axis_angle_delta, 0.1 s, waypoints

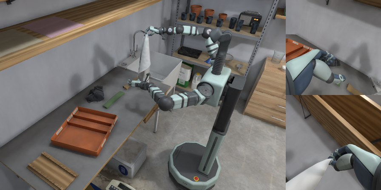R 675 -55 1407, 68 25 -69, 65 25 72, 0, tips 14 39 102, 19 46 104, 5 42 105, -10 40 102. L 619 214 1138, 66 -69 -30, -72 -69 1, 55, tips 13 -6 105, 18 -73 105, 3 -73 105, -10 -73 102. Base. Camera -105 1323 2039, 39 -68 -62, -86 -52 3

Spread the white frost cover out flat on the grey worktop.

right position: 0.0 0.0 0.0; rotation: 0.59 0.79 0.17 0.3; thumb: 0.3 2.6 -1.8; index: -0.3 -1.5 -0.8; middle: 0.0 -1.2 -0.7; ring: 0.0 0.1 0.0
left position: 0.1 0.0 0.0; rotation: 0.91 -0.41 -0.06 0.7; gripper: 5.5; thumb: 0.0 0.0 0.0; index: 0.0 0.0 0.0; middle: 0.0 0.0 0.0; ring: 0.0 0.0 0.0
base: 0.0 0.0 0.0
